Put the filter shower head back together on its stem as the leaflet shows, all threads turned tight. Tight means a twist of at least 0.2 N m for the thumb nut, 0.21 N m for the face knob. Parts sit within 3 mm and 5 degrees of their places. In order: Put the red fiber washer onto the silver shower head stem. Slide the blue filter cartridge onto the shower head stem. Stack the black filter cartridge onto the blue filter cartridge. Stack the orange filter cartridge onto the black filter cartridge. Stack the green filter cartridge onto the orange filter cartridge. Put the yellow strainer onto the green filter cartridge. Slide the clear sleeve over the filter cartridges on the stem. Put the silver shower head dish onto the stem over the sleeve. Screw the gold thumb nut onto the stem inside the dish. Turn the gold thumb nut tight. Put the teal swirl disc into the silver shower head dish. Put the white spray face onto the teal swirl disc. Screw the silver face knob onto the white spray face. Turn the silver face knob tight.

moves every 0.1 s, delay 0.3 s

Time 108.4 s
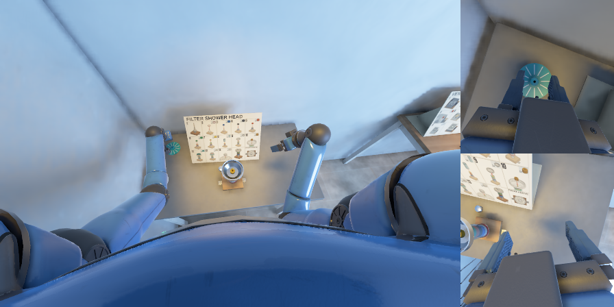C561 R560657348480590539589500545094e554648261 L402699384486587547596500529042e432637281

hold
L500510501
L501519502
L501523502
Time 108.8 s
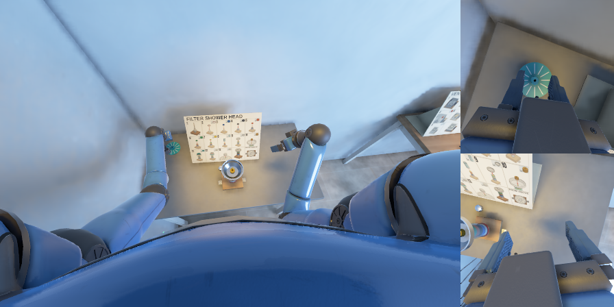C561 R560657348480590539589500545094e554648260 L402699384486587547596500529042e432637280

L501520502500501500500
L501512501
hold
L500500500
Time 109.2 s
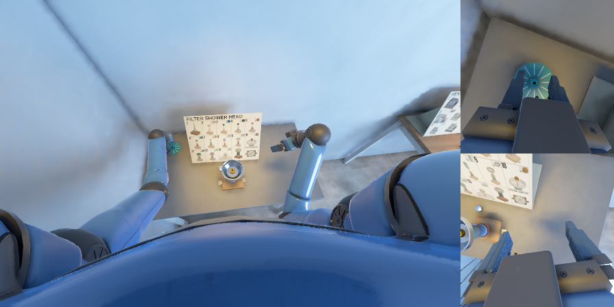C561 R560657348480590539589500545094e554648261 L403708385486587546596500528042e431635284

hold
L500501499
L500511499
L499523499
L499525500
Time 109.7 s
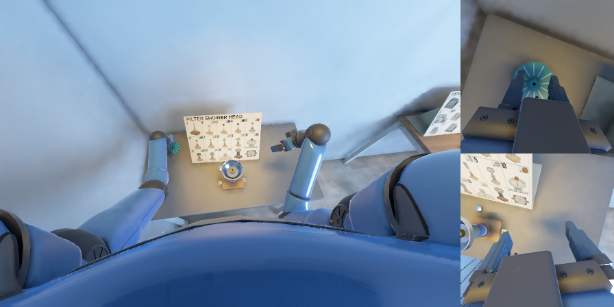C561 R560657348480590539589500545094e554648261 L403709385486587547596500528042e431635284

L500521500500500500470
L501512500
hold
hold
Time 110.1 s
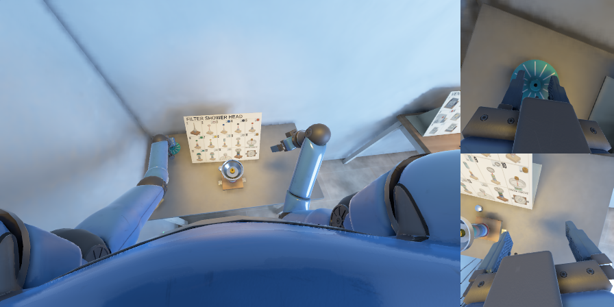C561 R560657348480590539589500545094e554648260 L403718385486587547596500528042e430631289

hold
hold
hold
hold
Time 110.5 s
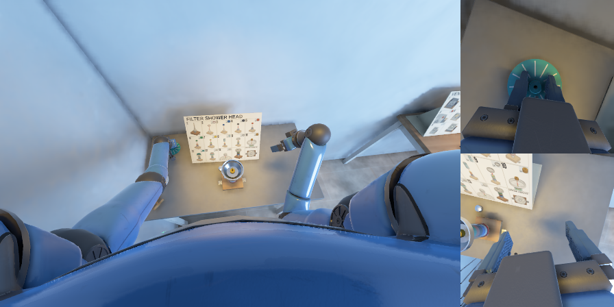C561 R560657348480590539589500545094e554648261 L403720385486587547596500528021e429631290

L500498499
L501488494
L503476488
L507466482
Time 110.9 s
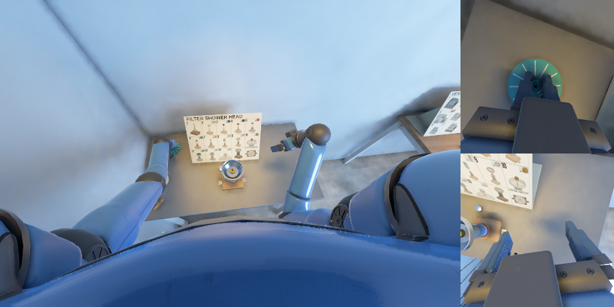C561 R560657348480590539589500545094e554648260 L403720385486588546596500528021e430631289

L510461479
L516459475500503500500
L525458471500508500500
L534461468500513500500
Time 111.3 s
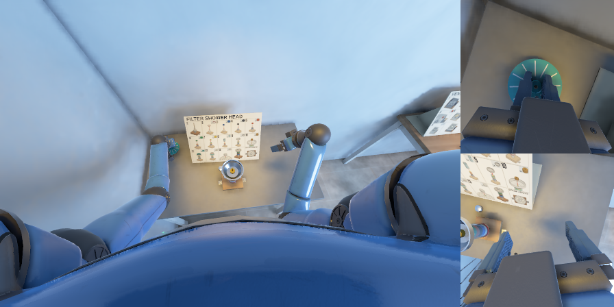C561 R560657348480590539589500545094e554648261 L406706378486587547596500528021e434640275

L541466467500515499500
L545470468500515499500
L548472469500515500500
L551474470499515500500
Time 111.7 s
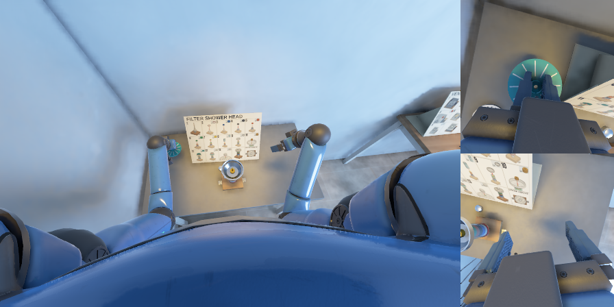C561 R560657348480590539589500545094e554648261 L422688362496587549600500509021e439646258

L553476472499516500500
L554478474500516499500
L555481475500515499500
L557483477500515500500
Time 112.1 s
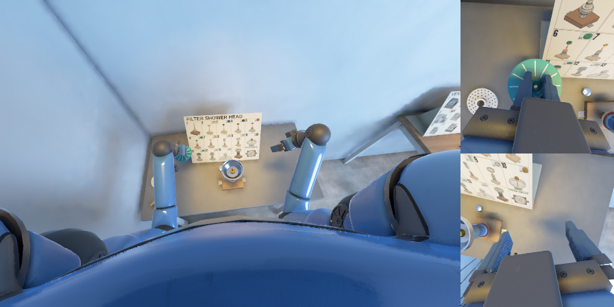C561 R560657348480590539589500545094e554648261 L441678351505587548599501489021e443649246

L559484479500516500500
L561487481499516499500
L562489483499515499500
L562492483500514499500
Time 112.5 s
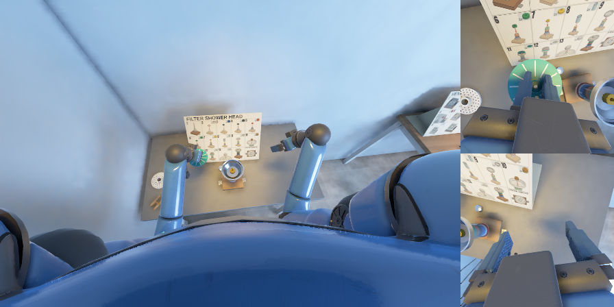C561 R560657348480590539589500545094e554648261 L465670341515587546594501467021e445649241

L562495483500514499500
L553499483500510499500
L540502483
L524503488
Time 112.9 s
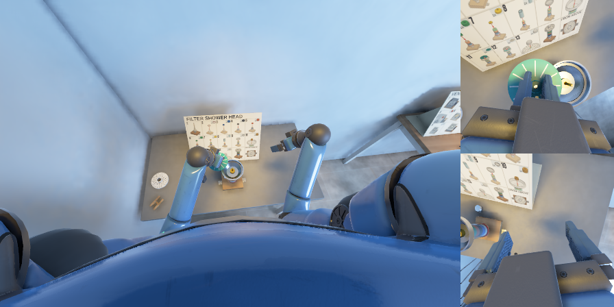C561 R560657348480590539589500545094e554648260 L492666333525587542585500448021e447649243

L510501495
hold
hold
hold
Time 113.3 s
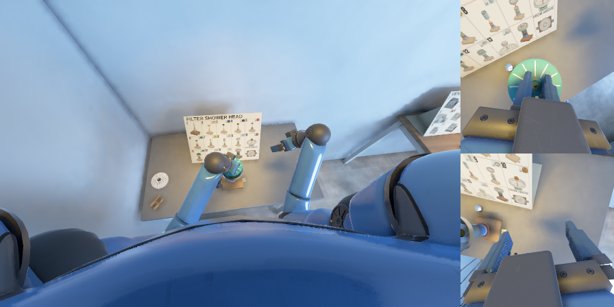C561 R560657348480590539589500545094e554648261 L503667328527587541583500445021e448649243

L500500500
L500502500
L500508499500501501500
L500513499
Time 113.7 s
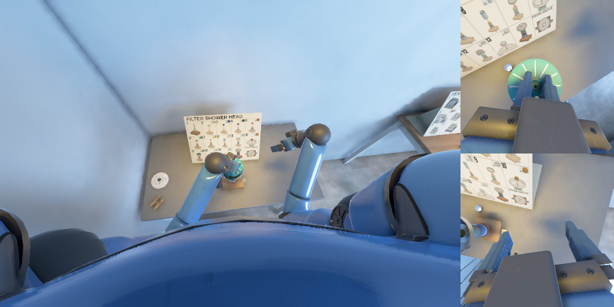C561 R560657348480590539589500545094e554648260 L503667328527587541583500445021e448649243

L500516499
L500516500
L500515500
L500513500500500500511
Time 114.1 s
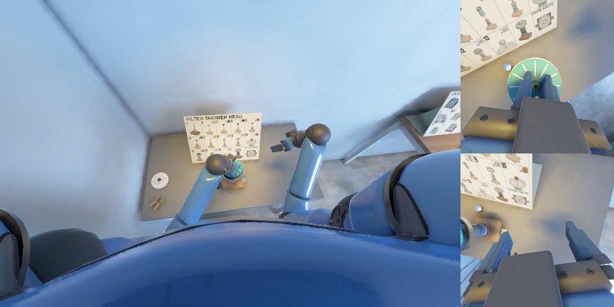C561 R560657348480590539589500545094e554648261 L503672328527588540583500444021e447649242

hold
L500501500
hold
hold
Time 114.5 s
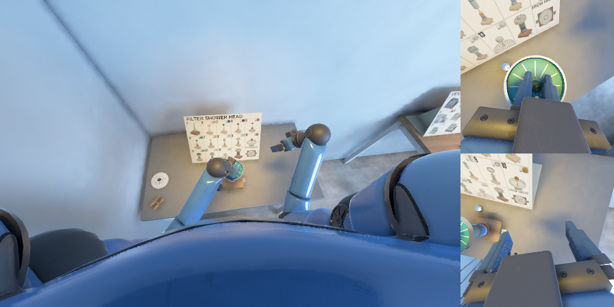C561 R560657348480590539589500545094e554648261 L503678328527588540583500444021e446649240

hold
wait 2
L495489495
L488479490500499500523
L473484488500495500500
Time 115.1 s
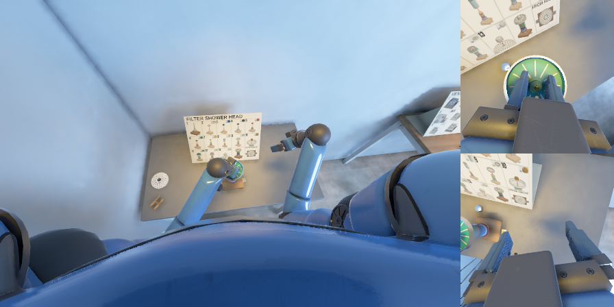C561 R560657348480590539589500545094e554648261 L503678328527588540583500444032e446649240

L457495489499490500500
L446504490499486500500
L440509492499484500500
L438512494499483500500
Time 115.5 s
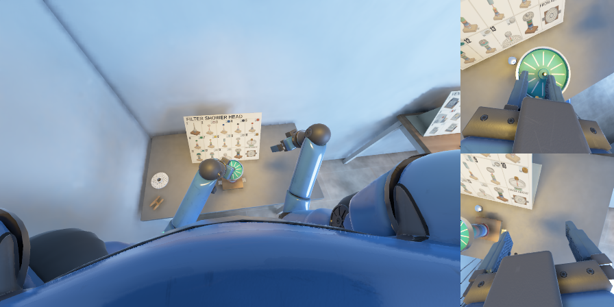C561 R560657348480590539589500545094e554648261 L489672323523588542588500453050e442649234

L438514496499483501500
L439516498499483501500
L439518500499483501500
L439520502499483501500
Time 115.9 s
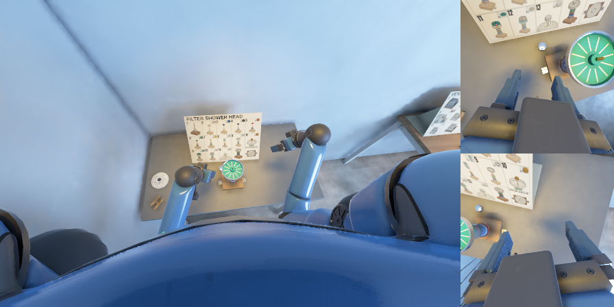C561 R560657348480590539589500545094e554648261 L462677321512589545597499476055e440647220

L439522504499483501500
L440524505499483501500
L441525507499483501500
L442527509499483501500
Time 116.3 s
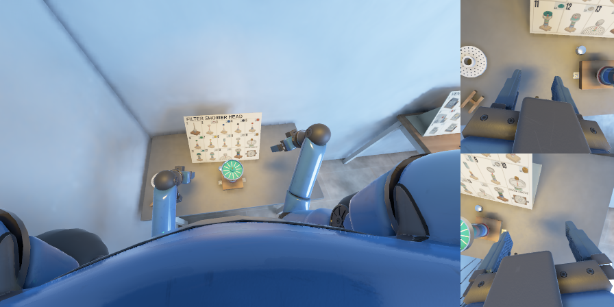C561 R560657348480590539589500545094e554648261 L435686321500589545600499502055e446646217

L443528511498483501500
L444529513498483501500
L447529513499484501500
L456524511499487501500
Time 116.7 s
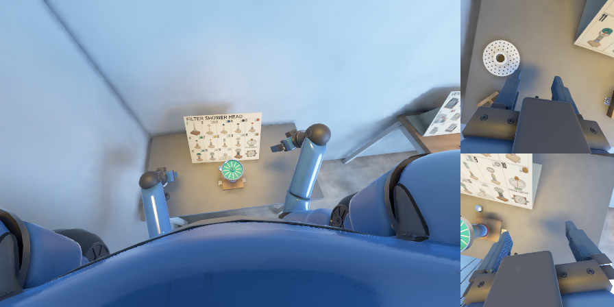C561 R560657348480590539589500545094e554648261 L413697325491590542597499524055e449648226

L468517508499490501500
L483509505
hold
hold
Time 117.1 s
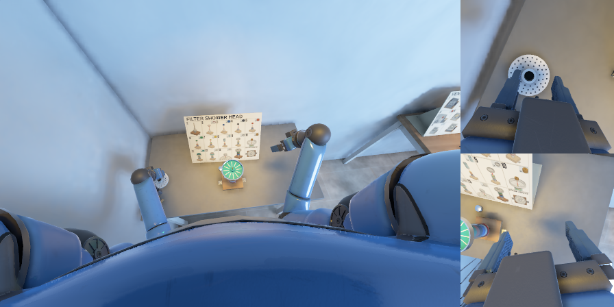C561 R560657348480590539589500545094e554648260 L395707329482591538590500543055e444649237

hold
L500512499500499500500
L499525499
L499527500501499500500
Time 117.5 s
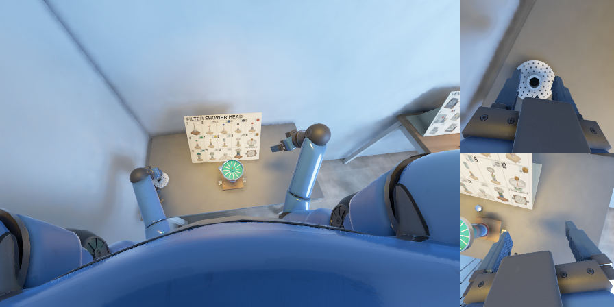C561 R560657348480590539589500545094e554648261 L393708330481591538590500543055e443649238

L500521500501500500470
L501512499500500500500
hold
hold
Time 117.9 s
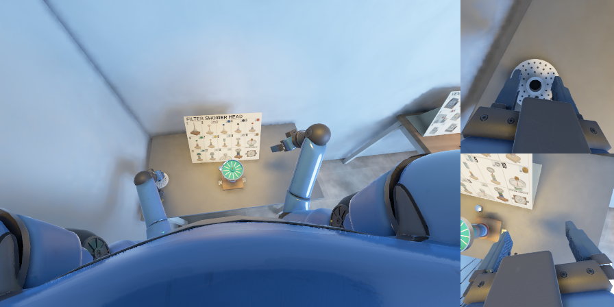C561 R560657348480590539589500545094e554648260 L393719329481591538590500544055e443649239

hold
hold
L499497501
L500485500
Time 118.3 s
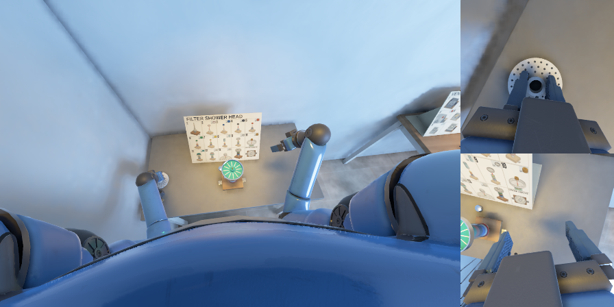C561 R560657348480590539589500545094e554648261 L393719329481591538590500545033e443649239

L505472500500501500490
L522466500500508500500
L540464500500517500500
L552466500500522500500
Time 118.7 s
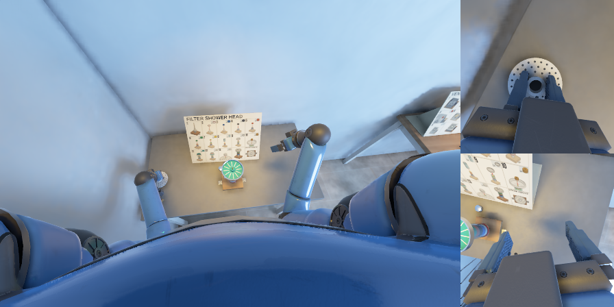C561 R560657348480590539589500545094e554648260 L394713329481591538590500544032e444649238

L558468500500524500500
L560470500500524499500
L560470500500525499500
L559470500500525499500
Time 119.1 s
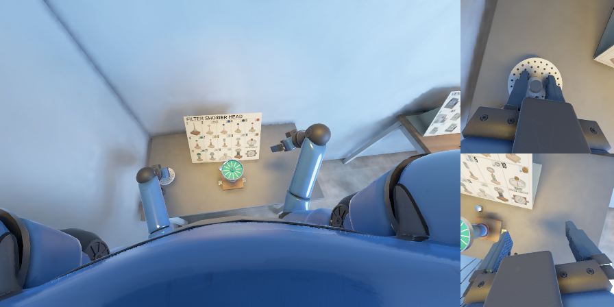C561 R560657348480590539589500545094e554648261 L415698329492591542599501516032e447649230

L560470500500525499500
L560470499500525499500
L560470499500525499500
L560471499500525500500
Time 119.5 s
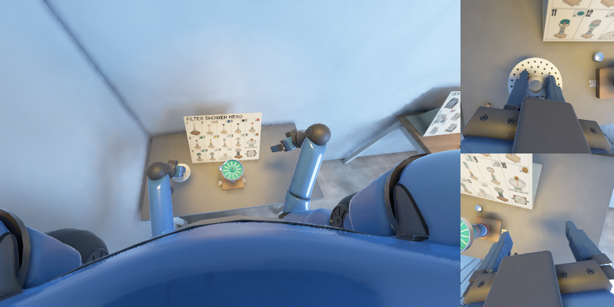C561 R560657348480590539589500545094e554648261 L441685329508591542598501479032e445648227

L561472499500525500500
L562476499499523499500
L563481499499519499500
L563489499500511499500
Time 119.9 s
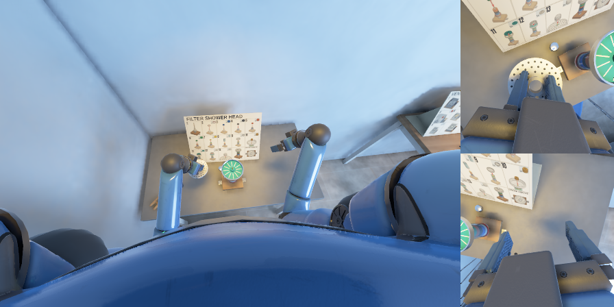C561 R560657348480590539589500545094e554648261 L470671328524591535581501441032e444649234

L561495499
L551499499
L538500500
L520501500
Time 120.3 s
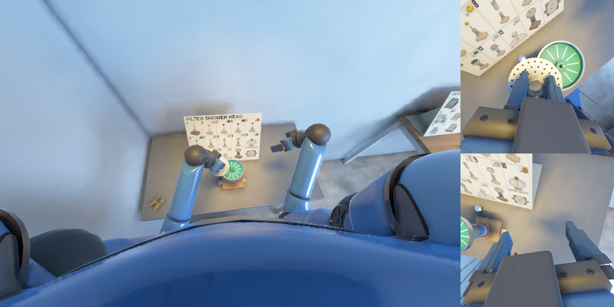C561 R560657348480590539589500545094e554648260 L494667328529591531573500431032e447649244

L506500500
hold
hold
L500506499
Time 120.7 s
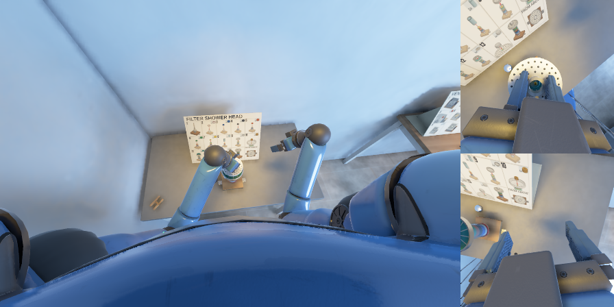C561 R560657348480590539589500545094e554648261 L504667328529591531572500431032e450648248

L500512499
L500514499
L499514500
L499514500
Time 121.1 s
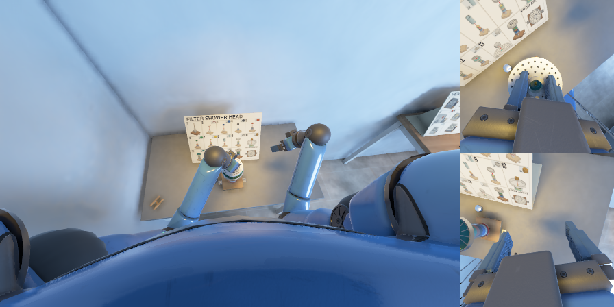C561 R560657348480590539589500545094e554648261 L504669328529591531572500431032e449648247

L500513499500500500512
L500507499
hold
hold
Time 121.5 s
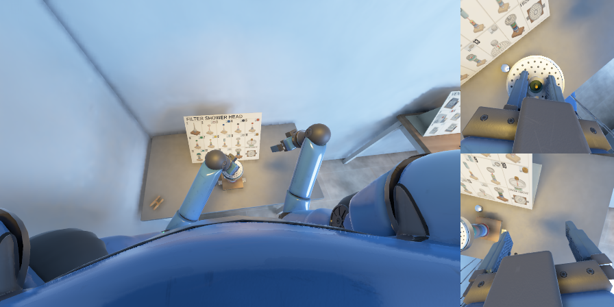C561 R560657348480590539589500545094e554648261 L504675328529590531572500431032e448649245

L500500501
hold
hold
hold
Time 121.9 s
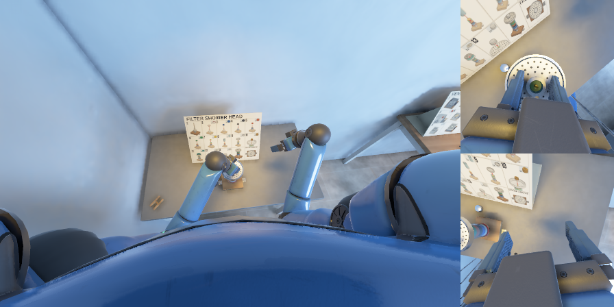C561 R560657348480590539589500545094e554648260 L504676328529591531572500431044e448649244

L495487496500501500500
L489475493500502500500
L482476500500507500500
L474486511500512500496
L464501522500517500500
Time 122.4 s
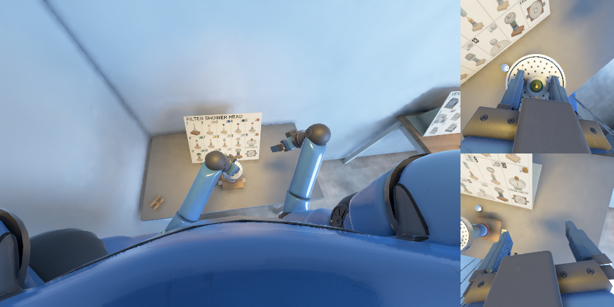C561 R560657348480590539589500545094e554648261 L502672327530590531572500430044e448649244

L457518528500521501500
L458533526500522501500
L464545522500523501500
L473552517500523501500
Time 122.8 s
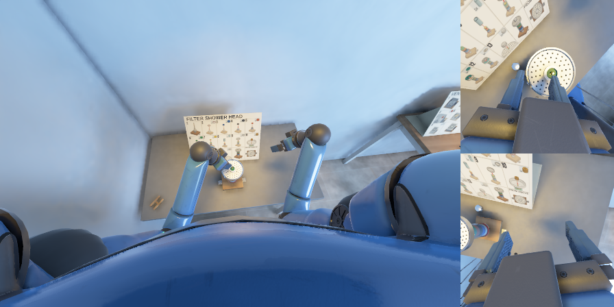C561 R560657348480590539589500545094e554648261 L489669333536590524555500417044e447648250

L484554514500521500500
L507552511501515500500
L527548509501509501500
L534537506
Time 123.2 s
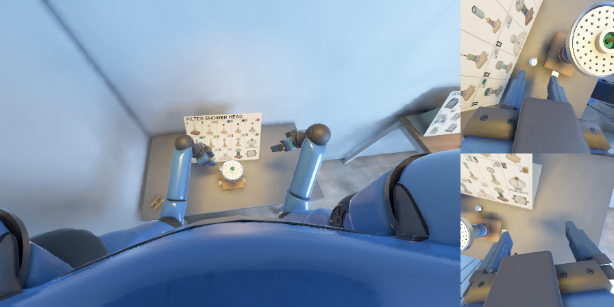C561 R560657348480590539589500545094e554648261 L474692343542590508520499402040e445646259

L530524503501501501500
L518512501
L507503500
hold
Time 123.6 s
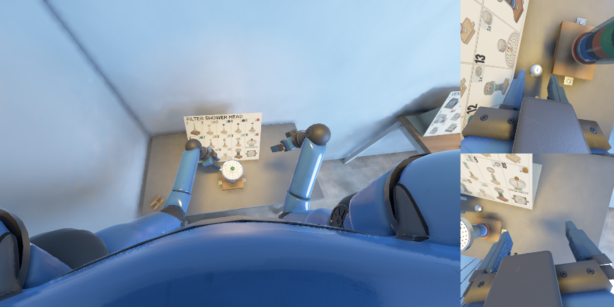C561 R560657348480590539589500545094e554648260 L485708345542591504512499401040e448645265

hold
L501512500
L501524500
L501526499
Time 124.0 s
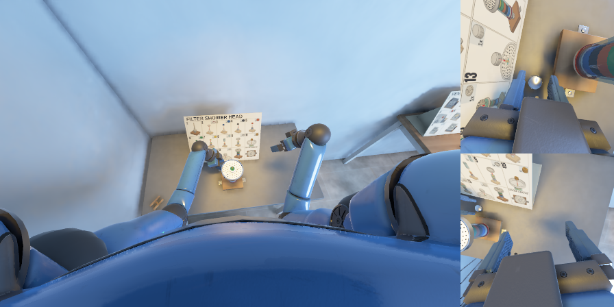C561 R560657348480590539589500545094e554648261 L488710346542591505512500401040e449645265

L500521499500500500480
L500512500
hold
hold
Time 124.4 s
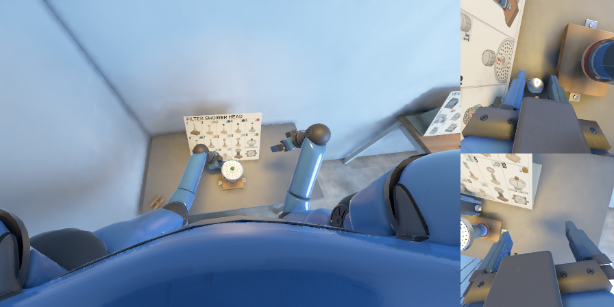C561 R560657348480590539589500545094e554648260 L488719345542591505512500401040e449644267

L500499499
hold
L500498500
L500488500
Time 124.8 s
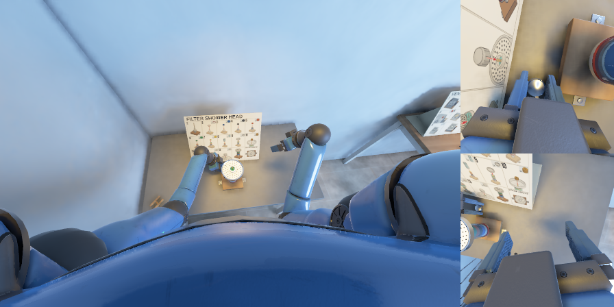C561 R560657348480590539589500545094e554648261 L488721346542591505512500401031e450644268

L500475500
L501461501
L502453503500498500500
L503452508500489500500
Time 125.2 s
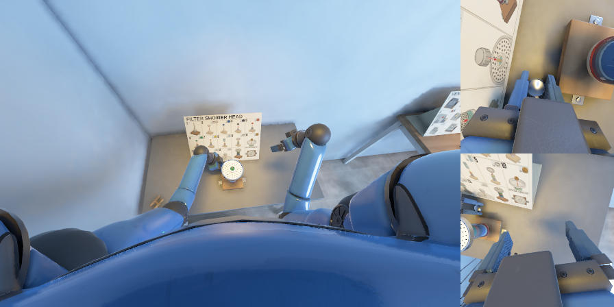C561 R560657348480590539589500545094e554648260 L488715346542591505512500401030e449644266

L505455512499479500500
L506458515499472500500
L506460518500469499500
L506460518500469499500
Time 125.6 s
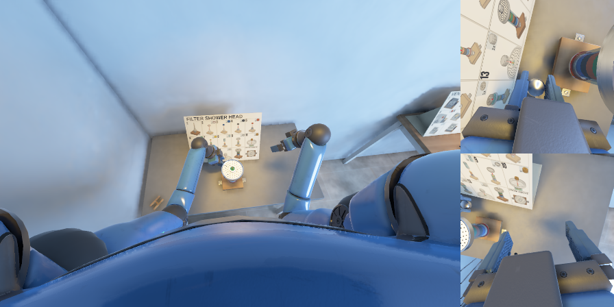C561 R560657348480590539589500545094e554648261 L489695349540591512528500404030e449645264

L506460519500469500500
L506461519500469500500
L505463517500470500500
L504469514500476500500
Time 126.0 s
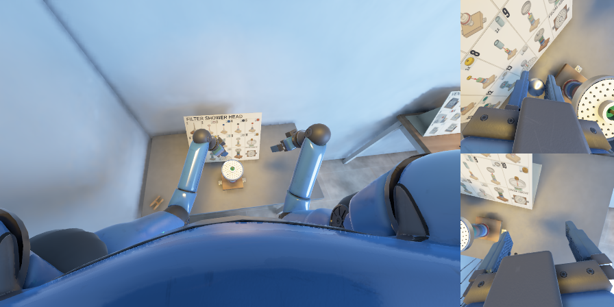C561 R560657348480590539589500545094e554648261 L491679356532591527565500424030e452644266

L503478510500483500500
L502489505500491500500
L500496501500497500500
hold
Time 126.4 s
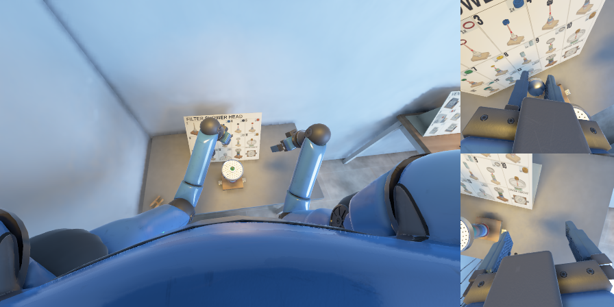C561 R560657348480590539589500545094e554648260 L494664363518591538590500457030e457641272

hold
hold
hold
B496500500
